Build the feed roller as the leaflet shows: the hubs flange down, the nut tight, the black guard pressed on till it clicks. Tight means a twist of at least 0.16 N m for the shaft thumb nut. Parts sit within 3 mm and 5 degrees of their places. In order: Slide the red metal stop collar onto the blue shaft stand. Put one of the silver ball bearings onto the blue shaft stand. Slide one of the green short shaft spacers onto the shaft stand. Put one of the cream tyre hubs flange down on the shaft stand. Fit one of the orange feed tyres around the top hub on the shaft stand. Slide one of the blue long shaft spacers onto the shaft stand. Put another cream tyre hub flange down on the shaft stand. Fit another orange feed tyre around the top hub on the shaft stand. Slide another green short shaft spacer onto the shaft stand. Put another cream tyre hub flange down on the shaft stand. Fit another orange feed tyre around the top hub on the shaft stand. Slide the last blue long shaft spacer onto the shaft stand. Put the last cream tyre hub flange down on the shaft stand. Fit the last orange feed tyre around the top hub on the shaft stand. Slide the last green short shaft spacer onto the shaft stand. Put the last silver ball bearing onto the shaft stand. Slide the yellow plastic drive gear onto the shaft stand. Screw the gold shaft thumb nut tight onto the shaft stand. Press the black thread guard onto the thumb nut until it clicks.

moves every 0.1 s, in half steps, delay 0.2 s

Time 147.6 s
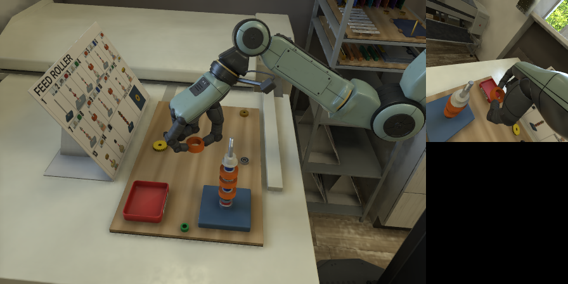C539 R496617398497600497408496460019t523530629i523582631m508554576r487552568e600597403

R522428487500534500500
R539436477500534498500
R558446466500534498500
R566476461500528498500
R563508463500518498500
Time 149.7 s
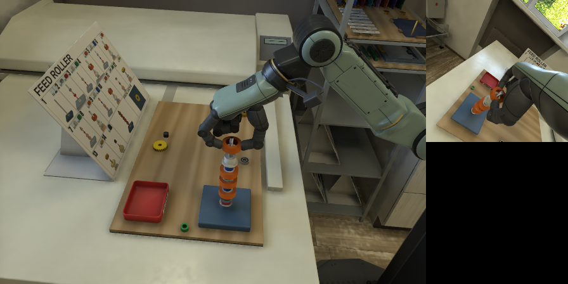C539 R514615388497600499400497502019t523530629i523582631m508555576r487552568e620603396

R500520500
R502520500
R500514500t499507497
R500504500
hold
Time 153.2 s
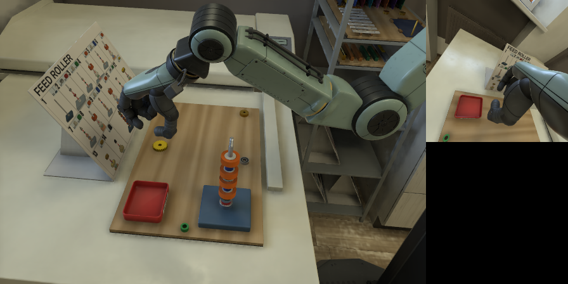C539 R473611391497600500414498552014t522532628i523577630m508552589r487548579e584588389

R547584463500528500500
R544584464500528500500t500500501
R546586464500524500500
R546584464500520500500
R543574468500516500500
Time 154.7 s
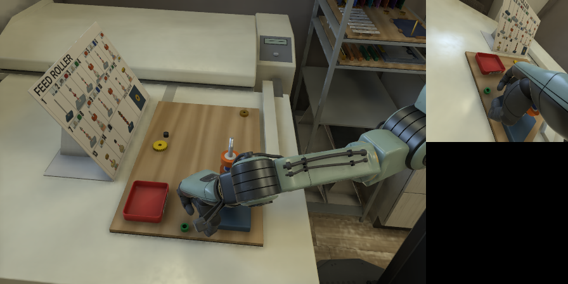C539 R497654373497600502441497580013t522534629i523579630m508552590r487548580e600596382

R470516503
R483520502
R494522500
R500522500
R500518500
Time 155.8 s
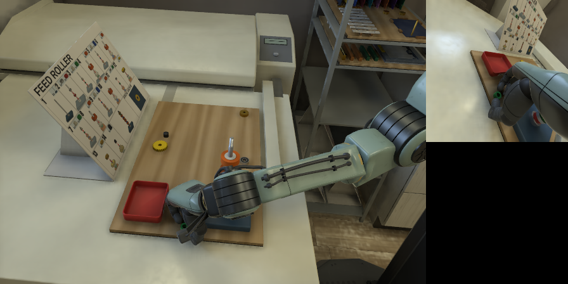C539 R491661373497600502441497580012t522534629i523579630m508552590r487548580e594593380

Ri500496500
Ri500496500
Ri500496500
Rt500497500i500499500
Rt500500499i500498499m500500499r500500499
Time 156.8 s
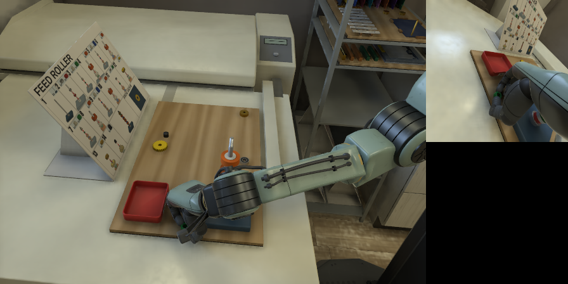C539 R491661374497600502441497580003t522539627i524571629m508552586r487548576e594593380

Rm500500496r500500497
Rt501507498i501494498m500500496r500501497
R498490500m500500496r500501497
R500474500
R502450500500498500500m500501497r500501497
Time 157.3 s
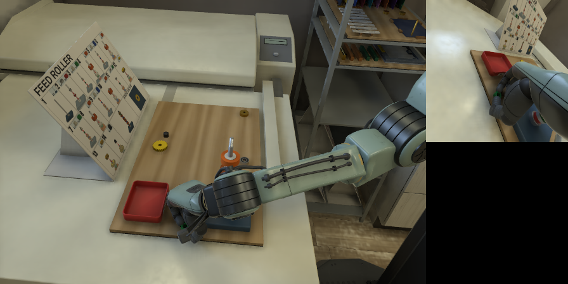C539 R491661374497600502441497580003t522539628i524571630m508552579r487549571e594593380

R505428503500492500500
R509414506500484500500
R511406507500474500500m500501499r500502499
R513408507500468500500
R511414507500466500500
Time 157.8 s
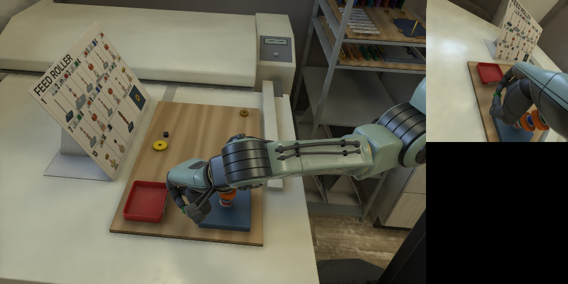C539 R493641374496600501431496573003t522539628i524571630m508553576r487551568e599596383

R509420506500466498500
R509424506500464498500
R509428506500464500500
R511428507500466500500
R514426510500466498500
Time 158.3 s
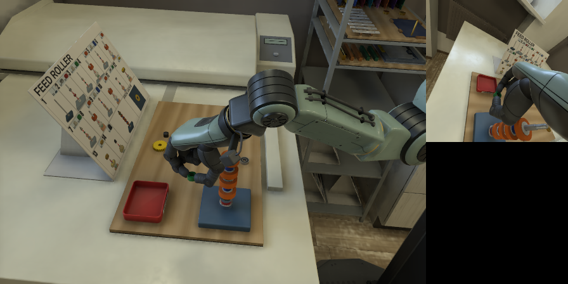C539 R495618376496600500411496546004t522539628i524571630m508554576r487552567e602598387

R518426511500466500500
R532432519498466500500
R552442532499466498500
R564466539500470498500
R566496540500476498500
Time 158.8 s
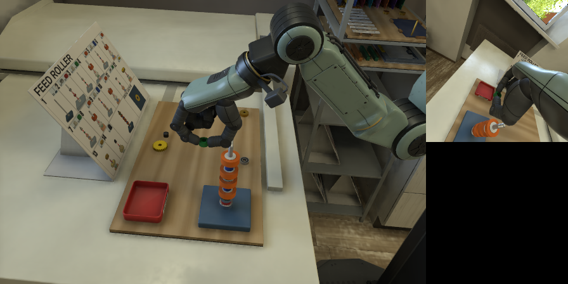C539 R503599381496600499401496514004t522539628i524571630m508554576r487552567e602598392

R552522530499486498500
R527534515
R507530504
R500514500500500498500
hold
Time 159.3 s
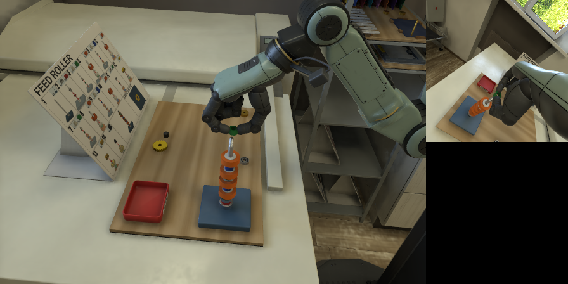C539 R514603388497600498400497502004t522539628i524571630m508554576r487552567e613601396

R500500500
hold
hold
R498502500
R498508501
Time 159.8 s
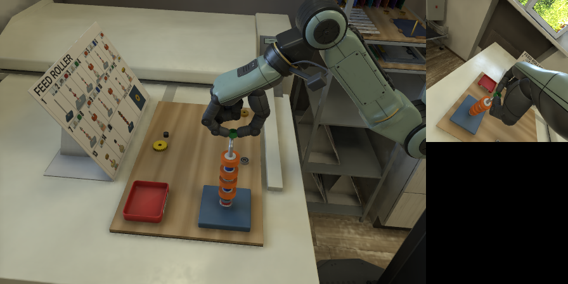C539 R514603388497600498400497502004t522539628i524571630m508554576r487552567e613601396

R500518502
R502524500
R500526500500500502500
R500528500
R500532500
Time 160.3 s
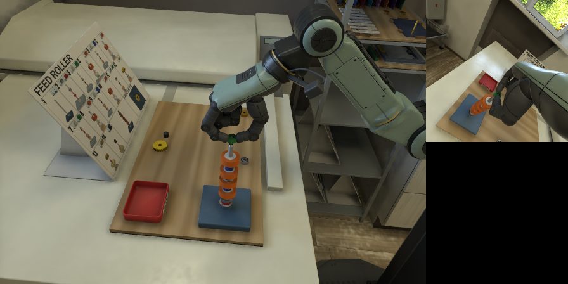C539 R514608388497600498400497502004t522539628i524571630m508554576r487552567e616602396

R500532500
R500532500
R500524500
R500510500
hold
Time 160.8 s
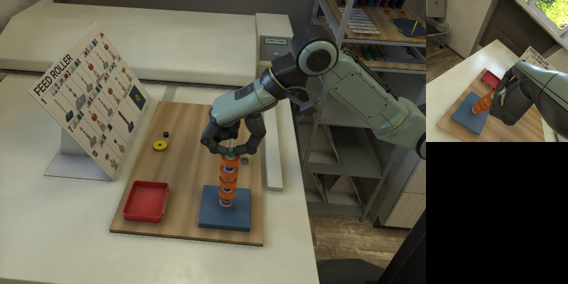C539 R514617388497600498400497502004t522539628i524571630m508554576r487552567e621603396

hold
R500500500t502505499i501495498
Rt500502499i500498499
Rt500499500i500501500
hold
Rt500499500i500501500
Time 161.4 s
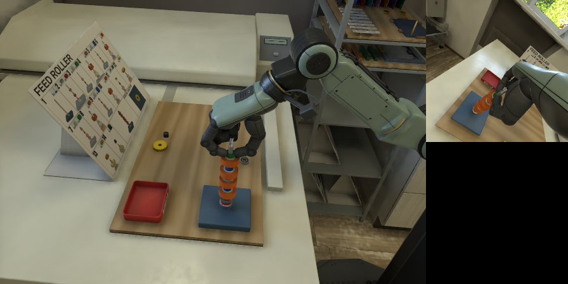C539 R514617388496600498400496502006t522538628i524572630m508554576r487552567e621603396

Ri500501500
Rt500497500i499503499
Rt500493500i499508499m500499504r500498503
Ri499507500m500499508r500497507
Rt500498500m500498509r500497508
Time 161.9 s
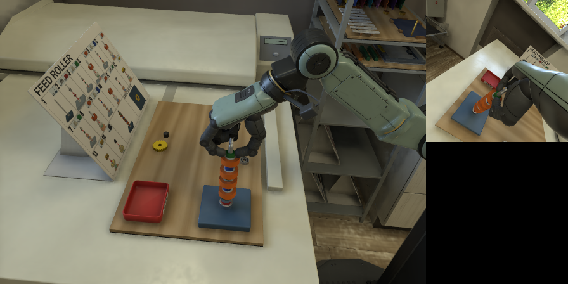C539 R514617388496600498400496502011t522535628i524576630m508553577r487552568e621603396

R501500502m500500507r500498508
R501496519m500500506r500499505
R504494540r500500504
R511508563498496500500
R517528577496492499500t501498500i500502500
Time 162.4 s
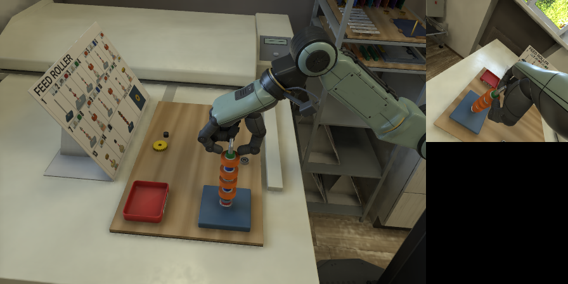C539 R514616392496600498400496502015t522533628i523580630m508552588r487548578e621603397

R525550581496486499500
R530566576494480499500t500498500
R532572574492476500500
R532572574492476500500
R530572574492476498500
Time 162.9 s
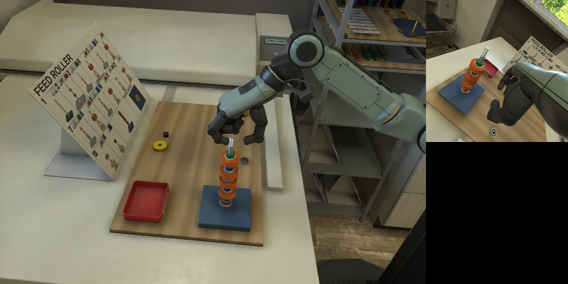C539 R521630413498600492401497486017t522531628i523582630m508552589r487549580e627604400

R530570574494478499500
R530566570496482499500
R526560560496488499500
R519544546
R515530531
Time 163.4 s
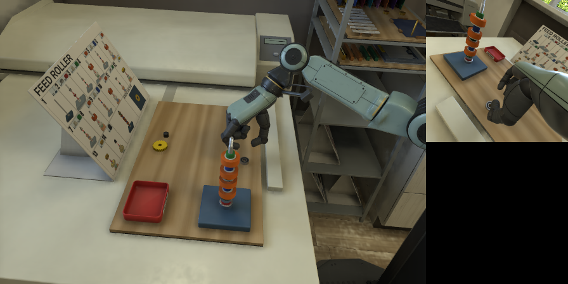C539 R528649432501599485405496468018t522530628i523582630m508552589r487549580e625603406

R507514514
hold
hold
hold
R497506489
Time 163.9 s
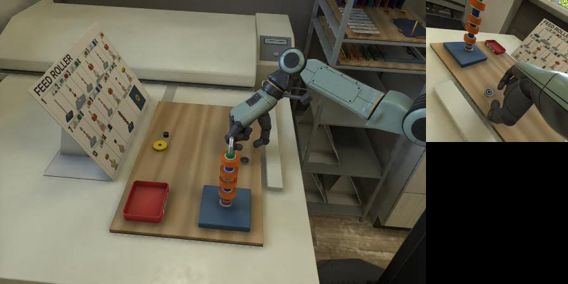C539 R530653437501599485405497468018t522530628i523582630m508552589r487549580e624603407

R493514480
R491516473
R489516472
R492522483
R499524496
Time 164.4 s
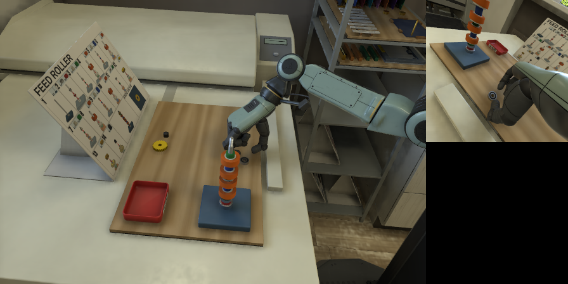C539 R528656431502599486405497468018t522530628i523582630m508552589r487549580e625603405

R500522500
R500518500
R500510500
hold
Rt500500501
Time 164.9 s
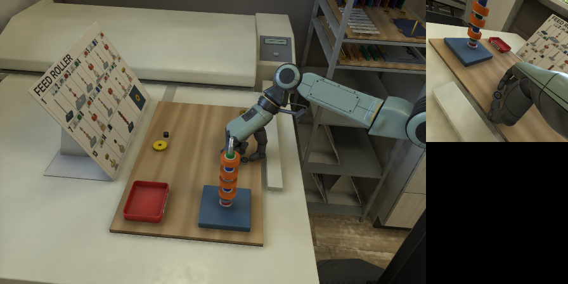C539 R528661431501599486405497468017t522531628i523582630m508552589r487549580e625603405

Rt500501501i500498500
Rt500504501i500495500
hold
Ri501495500
Rt500504500i501495500
Ri501495500
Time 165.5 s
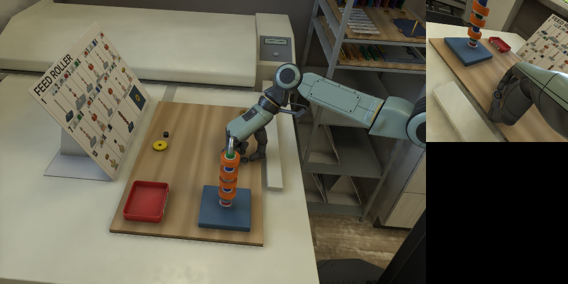C539 R528661431501599486405497468013t522532629i523577630m508552589r487549580e625603405

Rt500504500i500495500
Rt500499500i499500500
Rt500502499i500499499r500500499
Rt500504499i501497498m500500497r500500496
Rt500505499i501495498m500500496
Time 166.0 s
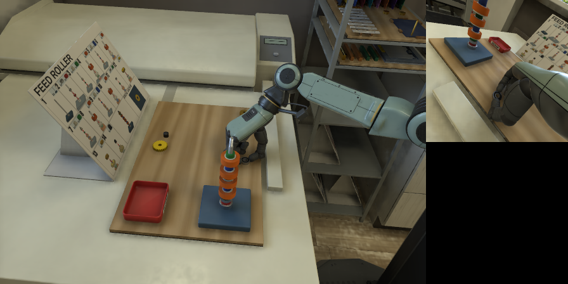C539 R528661431501599486405497468010t522533628i524574630m508552589r487549580e625603405

Ri501495498r500500496
Rt500505499i501494498m500500496r500500497
Rm500500496r500500497
Rm500500496r500500497
R499500498m500500496r500501497
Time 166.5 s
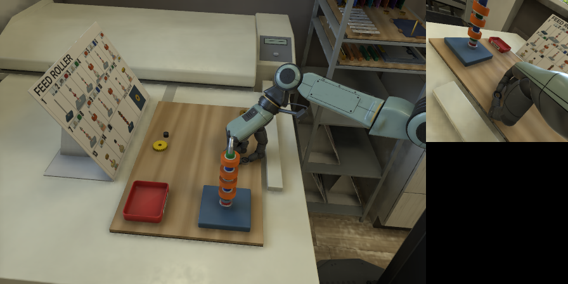C539 R528661431501599486405497468008t522536628i524573630m508552583r487549574e625603405

R499484498
R499462498m500500496r500501497
R495436486
R494416474500504500500
R491406465500508500500m500502498r500501498
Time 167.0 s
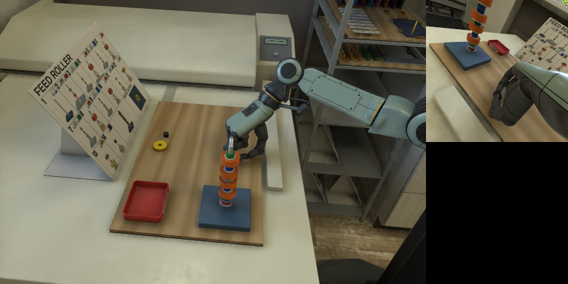C539 R527653429501599486405497468008t522536629i524573630m508552577r487550569e626603405

R488404458500512500500
R487402455498514500500
R487402455498516500500
R489402456498516500500
R489402456498516500500
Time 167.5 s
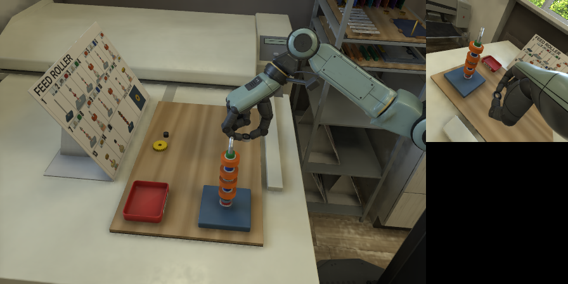C539 R524626418499599486402496480009t522536629i524573630m508554575r487551567e626603403

R485404453500516500500
R481410446500516498500
R474424433499516498500
R469444422498514500500
R465476419498510500500
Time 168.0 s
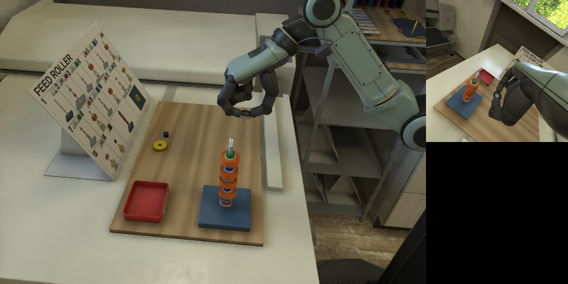C539 R520601403497599486400497496009t522536629i524573630m508554575r487551567e615602402

R466504425500506500500
R479524453
R492532483
R498522500498500501500
R501508502
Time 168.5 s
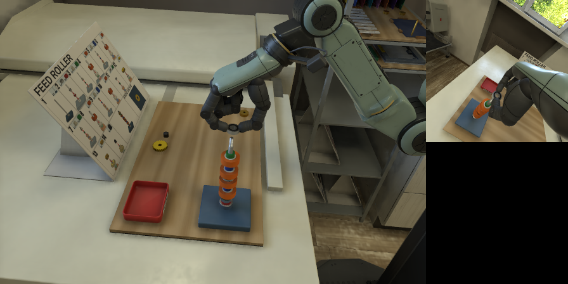C539 R514603387497599487400497502009t522536629i524573630m508554575r487551567e612601397

R502502500
hold
hold
hold
R500500502
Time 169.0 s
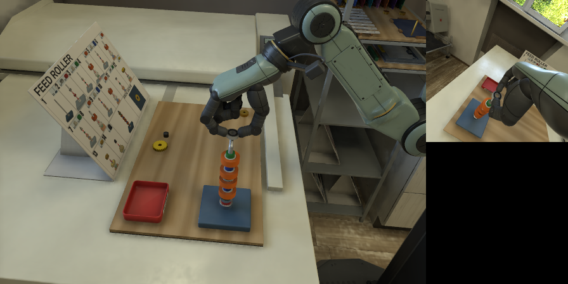C539 R514603387497599486400497502009t522536629i524573630m508554575r487551567e613601398

R499504504
R498512501
R498520500
R500522498
R502524500
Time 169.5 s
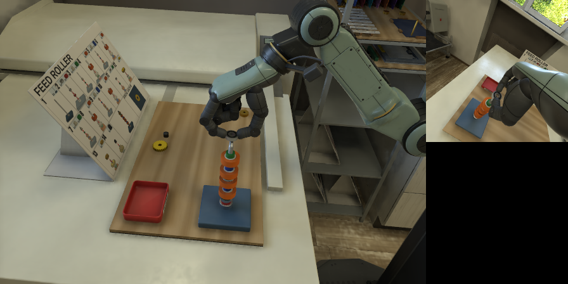C539 R513606388497599486400497502009t522536629i524573630m508554575r487551567e615602398

R502524500
R500524500t501505497r500501500
R500524500
R500522500
R500514500
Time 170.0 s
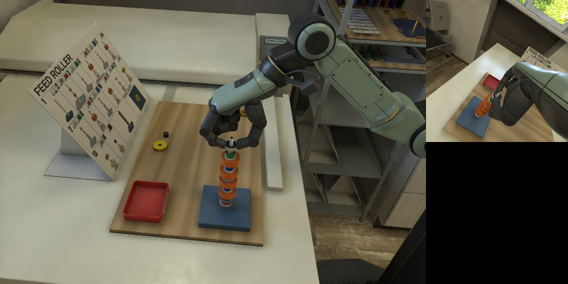C539 R513612388497599486400497502009t523536629i524573631m508554575r487551567e619603397

hold
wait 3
Rt500502499i500497499
Rt500501500i500499500
Rt500499500i500501500
hold
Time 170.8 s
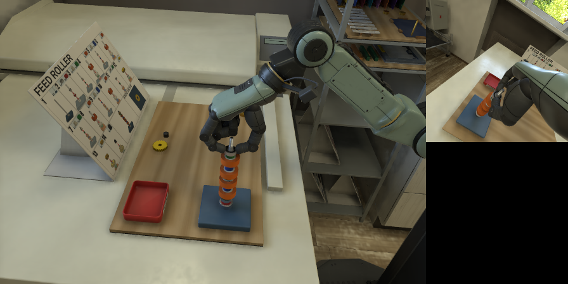C539 R514614388497599486400497502009t523536629i524573631m508554575r487552567e620603397

Rt500498500i500501500
Ri500501500
Rt500494501i499505499m500500501r500500501
Rt500493499i499508499m500499506r500498505
Rt500496500m500499507r500497508
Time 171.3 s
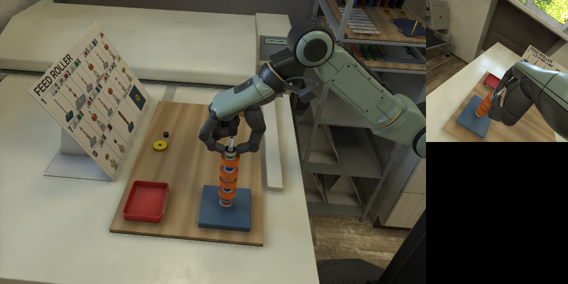C539 R513614388497599486400497502012t523534629i524575631m508554575r487552567e620603397

Rt500500499m500500507r500497508
R501498511m500500507r500499507
R501494529m500499506
R493498550m500499505r500500503
R483510568
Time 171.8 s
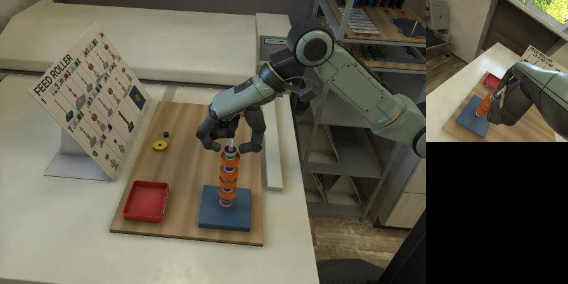C539 R514614391497599486400497502019t522529628i523583630m508553587r487548578e619603398

R468528574t499496500i499504500
R454542575502500500500t499494500i499506500
R447552571
R445556570504502501500
R447556571i500501500
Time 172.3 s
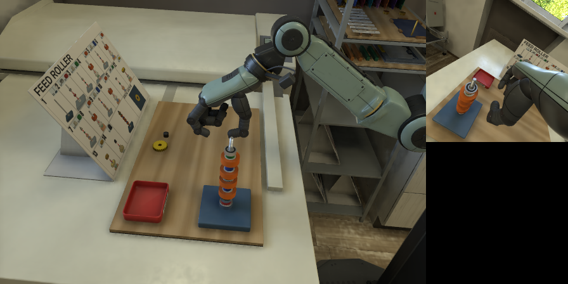C539 R505621408497599486400497501026t522525628i522588630m508552589r487548580e612601403

R447554571
R445554570504500501500
R445554568
R445554568
R448552567503502503500
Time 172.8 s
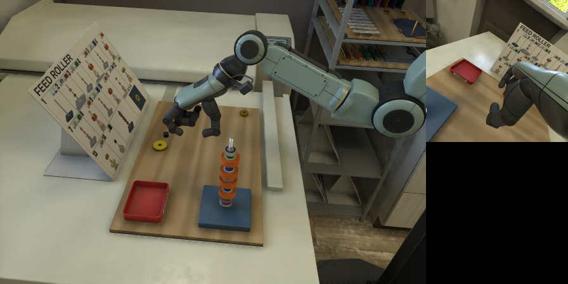C539 R489636427498599488400498501028t522524628i522589630m508552589r487548580e599596411

R451548564
R454544556
R460538550
R470530538
R481518524
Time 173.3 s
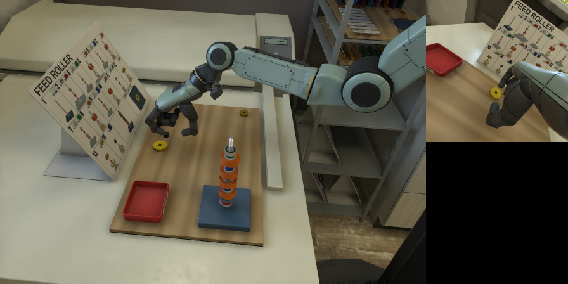C539 R475650444497599488400497502028t522524628i522589630m508552589r487548580e584585421

R491508510
hold
R500500498502500500500
hold
R497502497
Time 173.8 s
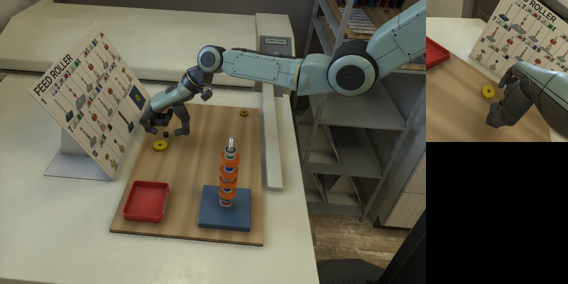C539 R472653449496599489400497502028t522524628i522589630m508552589r487548580e581582424

R488508489
R482514481
R479514478
R480516480
R488522489
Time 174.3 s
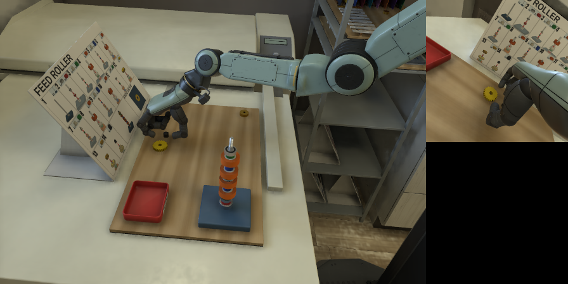C539 R469655446497599489400497502028t522524628i522589630m508552589r487548580e577580423

R497524497
R502522500
R500516500
hold
hold
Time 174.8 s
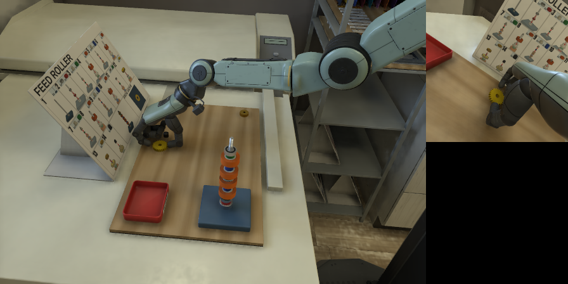C539 R467661444497599489400497502028t522523628i522589630m508552589r487548580e574577423

Rt500499501
Rt500502501i500498500
Rt501504500i501495500
hold
Rt500505500i500495500
